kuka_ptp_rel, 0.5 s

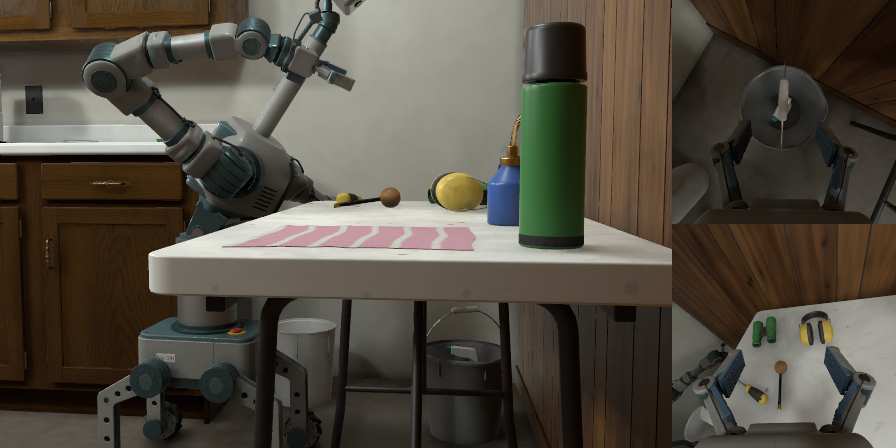R joints 80 147 -20 126 0 34 -21, 448 -328 1016, 84 41 -37, 31 -90 -30, 96. L joints 70 55 -45 108 -145 84 68, 641 371 492, 45 24 -86, 48 -88 1, 80. Torso joints 6. Base. Camera 707 -1889 842, -18 98 -8, 98 18 0

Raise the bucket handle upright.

END
